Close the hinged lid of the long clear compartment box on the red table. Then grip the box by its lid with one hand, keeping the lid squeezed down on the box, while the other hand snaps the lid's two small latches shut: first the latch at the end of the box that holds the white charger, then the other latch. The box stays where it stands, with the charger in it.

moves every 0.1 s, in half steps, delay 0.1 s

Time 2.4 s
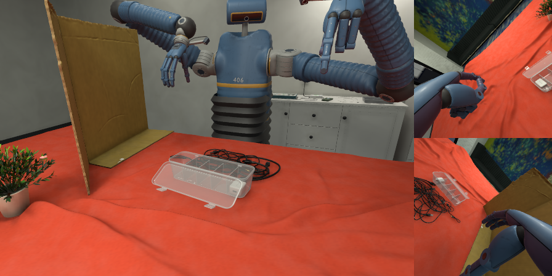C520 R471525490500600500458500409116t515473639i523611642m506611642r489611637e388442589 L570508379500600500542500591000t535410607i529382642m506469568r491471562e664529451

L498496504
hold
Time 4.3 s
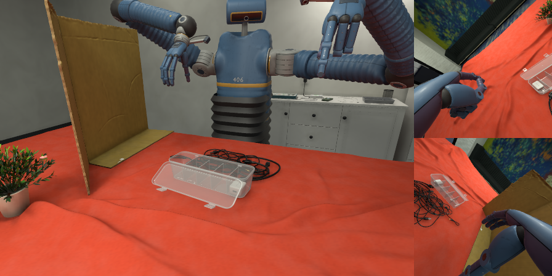C520 R472524484499600498458498409116t515475639i523610642m506609642r489610637e390440584 L568511379494600506541497591000t535410607i529382642m506469568r491471562e672518454

R524482392495504502500t500503501m500495500r500496500e549486413 L472552489518496521500
R523482394494504503500t500505502i500496500m500495500r500495500e547492412 L473548492518496521500
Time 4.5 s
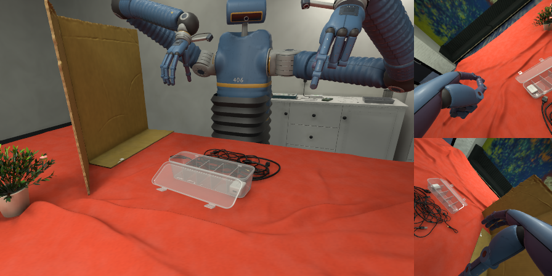C520 R474522473498600498457497410116t515475639i523608643m506609642r489609637e396438576 L564517378487598513541494591000t535410607i529382642m506469568r491471562e671522454

R522484396494502503500t500505501i500496500m500496500r500495500e549498413 L471550496518496521500
R521488393492502502500t500506502i500498500m500499500r500495500e551502414 L469550495518498521500
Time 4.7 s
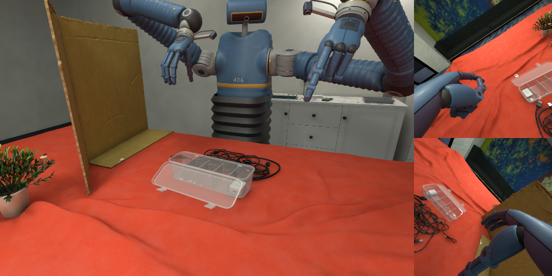C520 R477521461497600496456496411112t515478641i523605642m506605642r490605637e401436567 L561522377479596519540491591000t535410607i529382642m506469568r491471562e670525454

R522494392492502502500t500516504i500491501m500495500r500496500e554508413 L469554495518498521500
R522500392495504502500t500500499i500498500m500497500r500498500e555514411 L471554491521496520500
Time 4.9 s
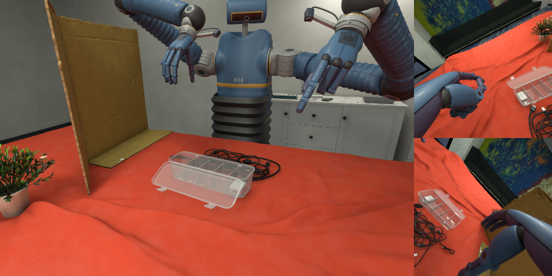C520 R480520449496600494455493411106t515482642i523603642m506603642r490602637e406436559 L558528376472593525540488591000t535410607i529382642m506469568r491471562e669529454

R522504392495504502500t500499498i500497499m500496500r500498500e556520412 L471554491521496520500
R522512392492502502500t500496498i500500499e556526412 L473554492518496521500
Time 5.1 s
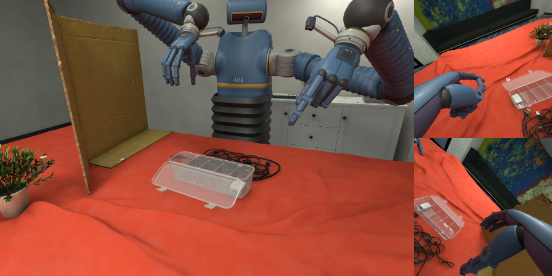C520 R482520437495600493454492412094t515490644i523598643m506600642r490600637e412437550 L554534376465588532540484590000t535410607i529382642m506469568r491471562e668533454

R521520393492502502500t500499499e558532413 L473556495518498521500
R521526398492502502500e560538414 L473554495518498521500
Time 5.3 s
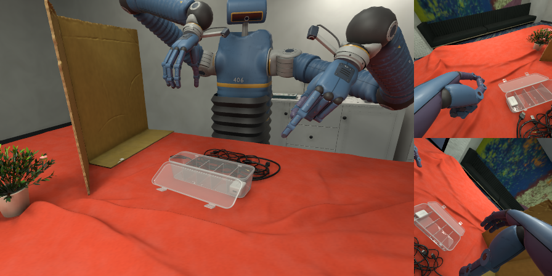C520 R485522425495599491453490412098t515486642i523598642m506599642r490599637e418439541 L551540375458583537540480589000t535410607i529382642m506469568r491471562e667537454

R519538401494504503500e559546416 L472556496518496521500
R519550406494504503500e559554416 L473556495519496519500
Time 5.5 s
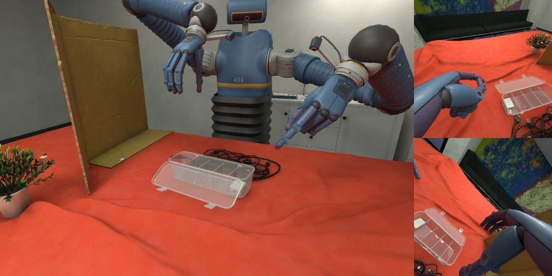C520 R487524414494599490453488413098t515485641i523598642m506598642r490599637e424442533 L548546374451576542541477588000t535410607i529382642m506469568r491471562e666542455

R518560412492502502500e553564419 L475556496519496519500
R516572420492502502500e534594421 L477558497518496521500
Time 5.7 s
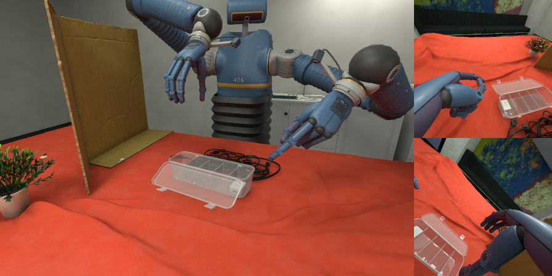C520 R490530403492599488451486414098t515485641i523598642m506598642r490599637e430447525 L545552373445569547542474587000t535410607i529382642m506469568r491471562e665546455

R512586431494502503500 L479560498518496521500
R508592443495504502500 L479558498519498519500
